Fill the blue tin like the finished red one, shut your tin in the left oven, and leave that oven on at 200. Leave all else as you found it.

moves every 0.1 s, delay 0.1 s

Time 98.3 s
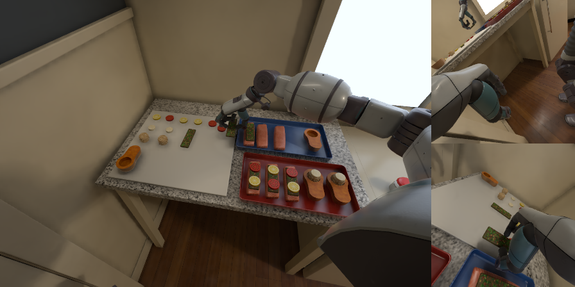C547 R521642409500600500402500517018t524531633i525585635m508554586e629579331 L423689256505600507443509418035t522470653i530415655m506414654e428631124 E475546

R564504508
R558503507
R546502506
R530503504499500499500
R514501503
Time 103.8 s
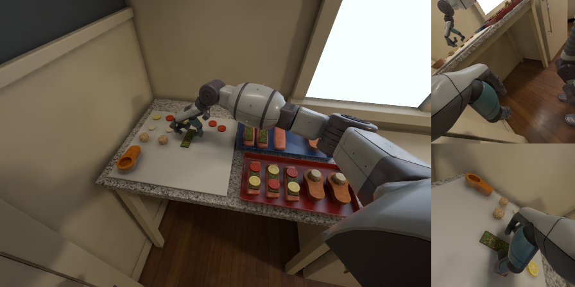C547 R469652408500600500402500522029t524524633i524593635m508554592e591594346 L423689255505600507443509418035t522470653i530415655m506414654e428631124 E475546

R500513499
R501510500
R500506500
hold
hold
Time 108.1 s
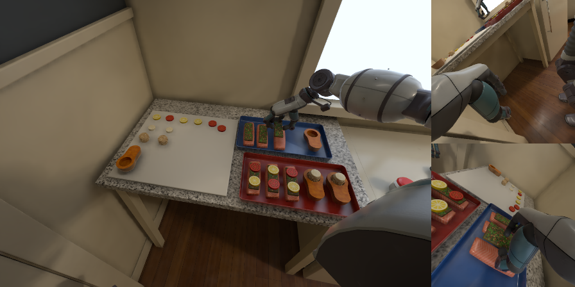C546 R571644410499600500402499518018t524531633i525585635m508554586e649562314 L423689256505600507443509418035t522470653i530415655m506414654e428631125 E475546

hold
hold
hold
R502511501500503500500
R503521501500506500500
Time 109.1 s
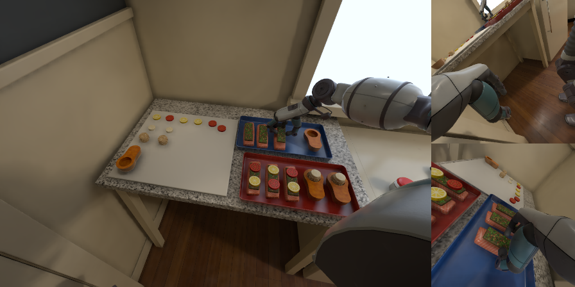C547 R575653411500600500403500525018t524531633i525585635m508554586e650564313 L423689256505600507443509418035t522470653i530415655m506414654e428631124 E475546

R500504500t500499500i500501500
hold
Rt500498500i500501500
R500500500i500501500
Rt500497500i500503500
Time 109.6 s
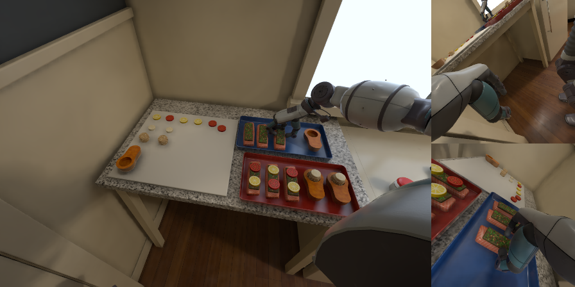C546 R575655411500600500403500525021t524529633i525586635m508554586e649565313 L423689256505600507443509418035t522470653i530415655m506414654e428631125 E475546

Rt500498500m500500503
Rt500498500i500503500m500500505
Rt500498500i499503500m500500505
Rm500500504
hold
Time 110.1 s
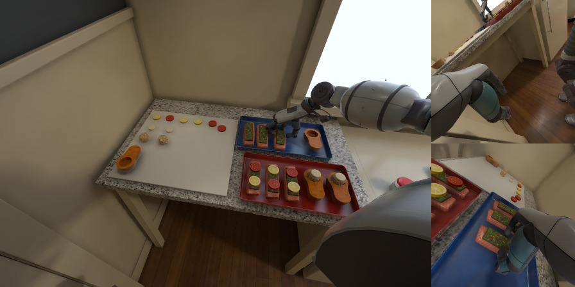C546 R575655411500600500403500525025t524526633i525590635m508554590e649565313 L423689256505600507443509418035t522470653i530415655m506414654e428631124 E475546

R500496500
R500487500
R499476500
R497467500e504484499
R489468502500503500500
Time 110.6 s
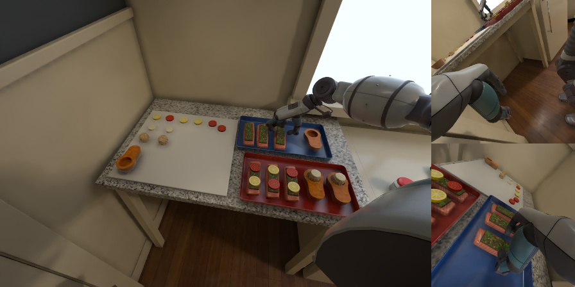C547 R574649411500600500403500525027t524525633i525591635m508554592e650563313 L423689256505600507443509418035t522470653i530415655m506414654e428631124 E475546

R478476505500508500500
R466491507499514500500t500498502i500502502
R460498510500521500500
R455502510500526500500
R451502510501527501500
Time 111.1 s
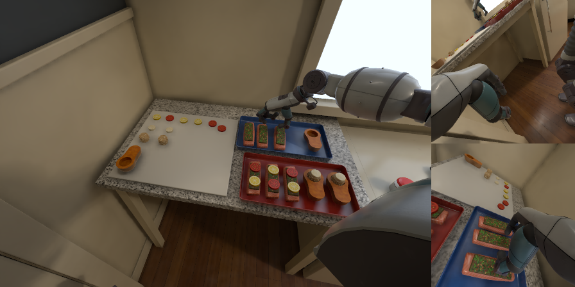C547 R561641414501600499411501546029t524524635i525593637m508554592e649561314 L423689255505600507443509418035t522470653i530415655m506414654e428631124 E475546

R446503510501527501500
R444503511501527500500e475532520
R442505512501528500500e468539522
R442505512502528500500
R443503513502528500500
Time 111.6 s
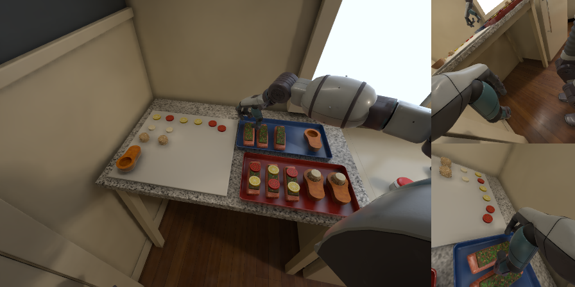C546 R534643419500600498442501582030t524523635i525593637m508554592e638574323 L423689256505600507443509418035t522470653i530415655m506414654e428631125 E475546

R444504511501528500500
R450504510501525499500
R460503508501519499500
R473502506501513499500
R488501503501507499500
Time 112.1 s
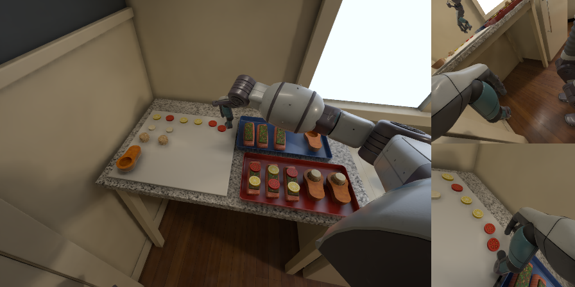C547 R510644424499600499479501598030t524523635i525593637m508554592e616591335 L423689256505600507443509418035t522470653i530415655m506414654e428631125 E475546

hold
hold
hold
hold
hold
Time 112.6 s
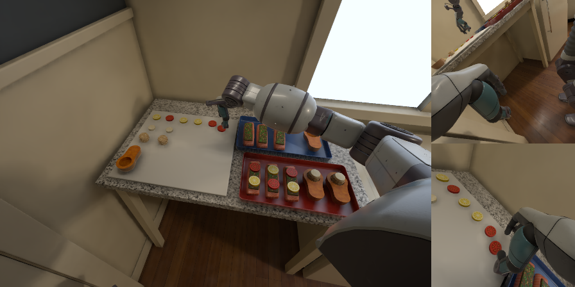C546 R508644424500600500483500598030t524523635i525593637m508554592e611594337 L423689256505600507443509418035t522470653i530415655m506414654e428631125 E475546

R500501500
R500501500
hold
hold
R499510500
R498519500
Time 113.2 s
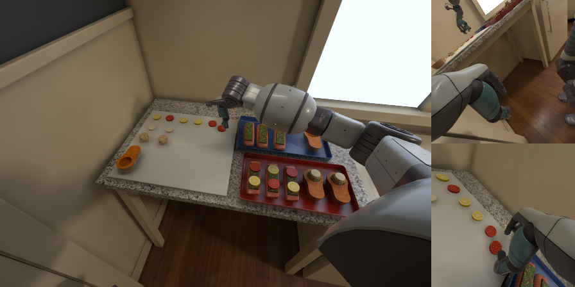C546 R508645424500600500483500598030t524523635i525593637m508554592e611594337 L423689256505600507443509418035t522470653i530415655m506414654e428631125 E475546

R498525500
R499521501
R499517500e499504499
R499515499
R499512500
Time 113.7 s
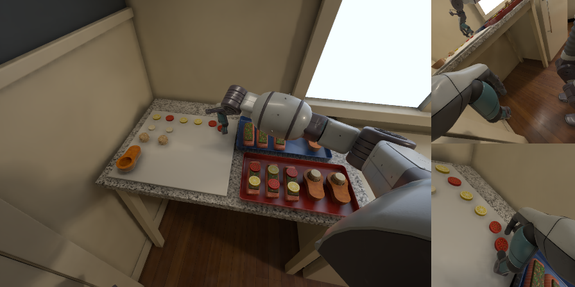C547 R507654424500600500483500598030t524523635i525593637m508554592e610597335 L423689256505600507443509418035t522470653i530415655m506414654e428631125 E475546

R500510500
R500507500
hold
hold
Rt500501498i500499499
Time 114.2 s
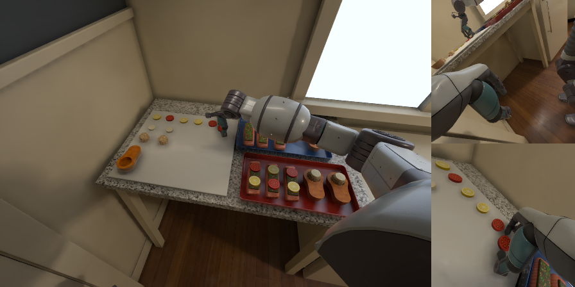C546 R507657425500600501483499598030t524523635i525593636m508554592e610598335 L423689256505600507443509418035t522470653i530415655m506414654e428631125 E475546

Rt500505498i500495499
hold
Ri501495500
Rt500504500i501495500
hold
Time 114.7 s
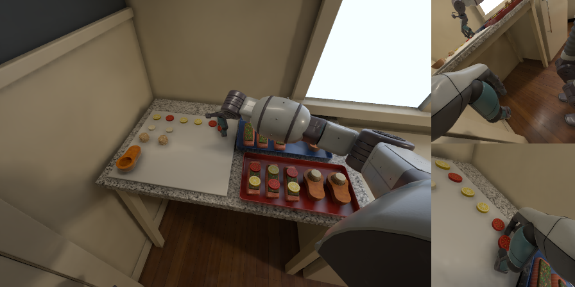C546 R507658424500600500483500598022t524528633i525588635m508554592e610598335 L423689255505600507443509418035t522470653i530415655m506414654e428631124 E475546

Rt500501500i500499501
Rt500499499i500499500m500500499
Rm500500497
Rt500501500i500498500m500500496
Rm500500496
Rm500500497
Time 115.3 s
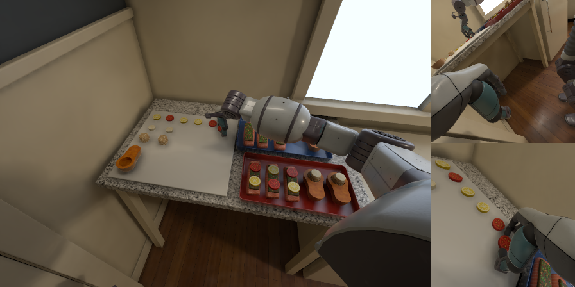C546 R507658424500600500483500598021t524529633i525586634m508554589e610598335 L423689255505600507443509418035t522470653i530415655m506414654e428631124 E475546

Rt500502499m500500497
Ri500498500
R501498500
R501492500t500501500
R500482500
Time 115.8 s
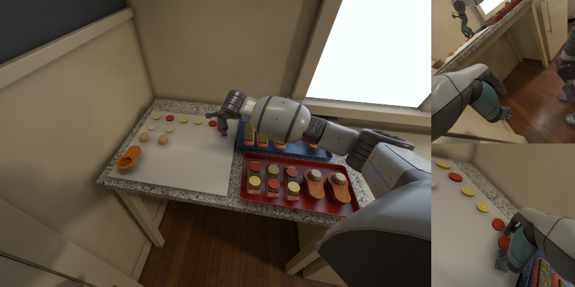C546 R507658424500600500483500598019t524530633i525586635m508554586e610598335 L423689255505600507443509418035t522470653i530415655m506414654e428631124 E475546

R500473500
R505467500
R516465500
R532471500e527476494
R549485498
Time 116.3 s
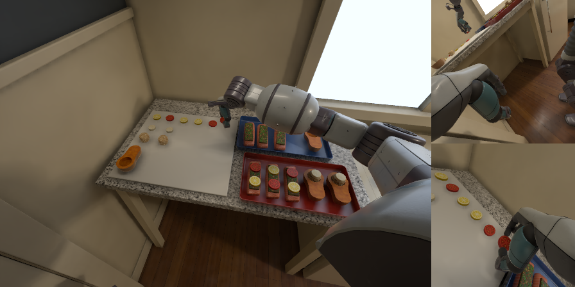C547 R511643424500600500483500598019t524530633i525586635m508554586e613594336 L423689255505600507443509418035t522470653i530415655m506414654e429631124 E475546

R559497498
R560503498
R551502499
R538501500
R523501500
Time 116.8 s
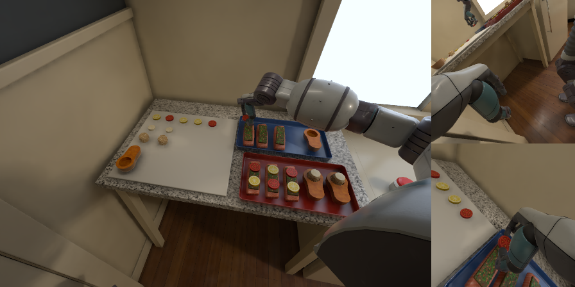C546 R537642424500600500483500598019t524530633i525586635m508554586e632582327 L422689256505600507443509418035t522470653i530415655m506414654e428631125 E475546

R510501500
hold
hold
hold
R499510500
R499521500
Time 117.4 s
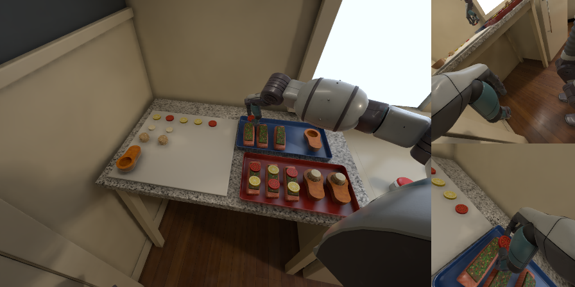C546 R542642424500600500483500598019t524530633i525586635m508554586e636579324 L423689256505600507443509418035t522470653i530415655m506414654e428631125 E475546

R498525500
R499518501
R500514500
R500512500e499501500
R500508500i500499500
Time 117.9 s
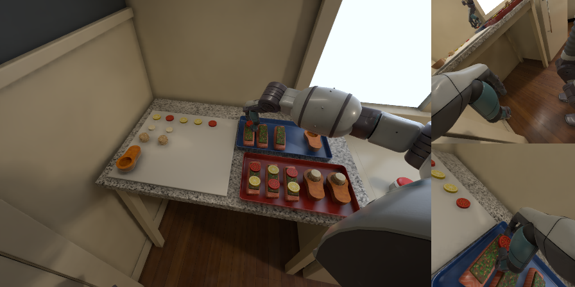C547 R541650424500600500483500598019t524530633i525586635m508554586e634583324 L423689256505600507443509418035t522470653i530415655m506414654e428631124 E475546

R500503501t500499500i500501500
hold
R500501500t500498500i500501500
Ri500501500
Rt500497500i500503500
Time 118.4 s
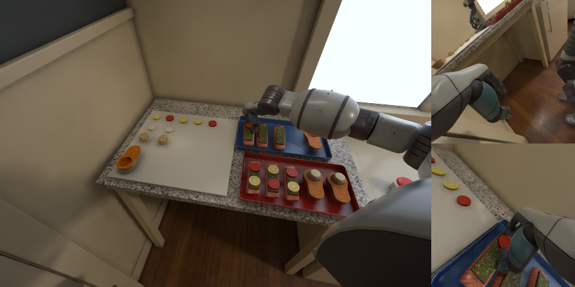C546 R541653424500600500483500598021t524529633i525587635m508554586e634583324 L423689256505600507443509418035t522470653i530415655m506414654e428631125 E475546

Rt500497500i499504500m500500503
Rt500499500i500501500m500500505
Rt500497500i499503500m500500505
Rm500500504
hold
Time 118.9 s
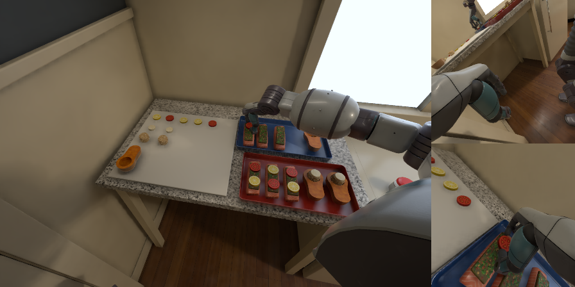C546 R541653424500600500483500598026t524526633i525590635m508554590e634583324 L423689256505600507443509418035t522470653i530415655m506414654e428631125 E475546

Ri500501500
R500494500
R500485500
R497474501
R492470501t500499502i500501502m500500501
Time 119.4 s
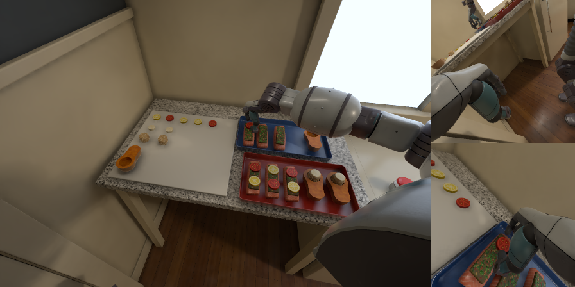C547 R541651424500600500483500598029t524523633i524593635m508554592e634582324 L423689256505600507443509418035t522470653i530415655m506414654e428631125 E475546

R477476504
R461487508
R447499511
R441503513e454524527
R439504513e451522527
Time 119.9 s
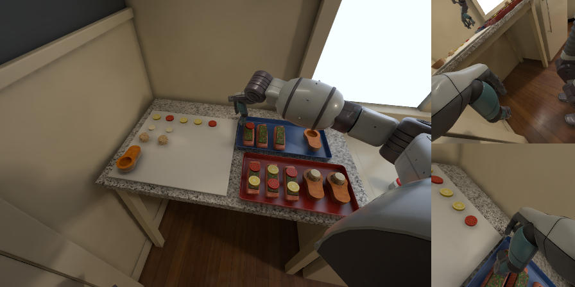C546 R525642428500600500483500598031t524522635i524594637m508554593e625586331 L423689256505600507443509418035t522470653i530415655m506414654e428631125 E475546

R440504513e449520525
R440503512e447518522
R440504512e446514520
R443505512
R448505511
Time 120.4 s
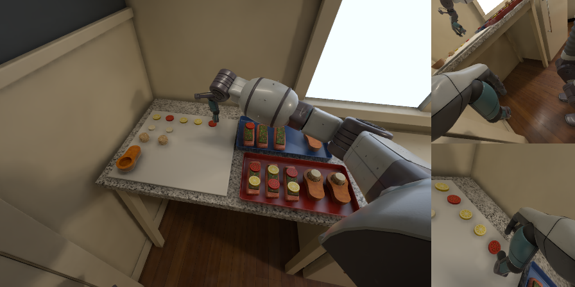C546 R497643433500600499483501598031t524522635i524594637m508554593e599595343 L423689256505600507443509418035t522470653i530415655m506414654e428631125 E475546

R458503509
R469502506
R483501503
R494500501
hold
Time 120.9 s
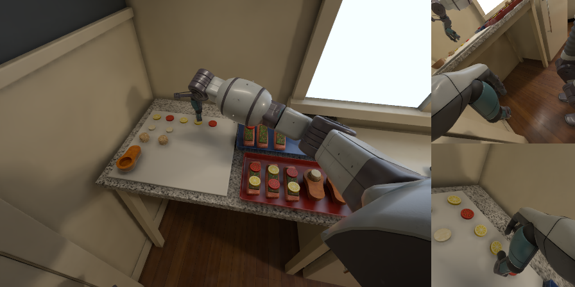C546 R478645437500600500483500598031t524522635i524594637m508554593e580598348 L423689256505600507443509418035t522470653i530415655m506414654e428631125 E475546

hold
hold
R499510500
R498519500
R498525500
